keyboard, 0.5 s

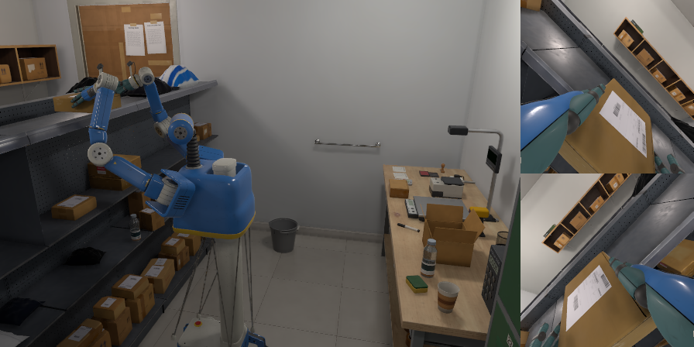R -778 248 2029, -61 23 -76, -64 41 65, 29, tips 56 104 74, 26 143 97, 4 153 102. L -803 248 1947, -19 23 95, 87 -41 27, 30, tips 55 -104 74, 27 -143 97, 4 -153 102. Base. Camera 1249, 0 32 95, 100 1 0

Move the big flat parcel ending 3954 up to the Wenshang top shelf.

R> w1 x15 middle 1 1 -1 L> w1 x15 index 0 0 -1 B 118 0 -0.2
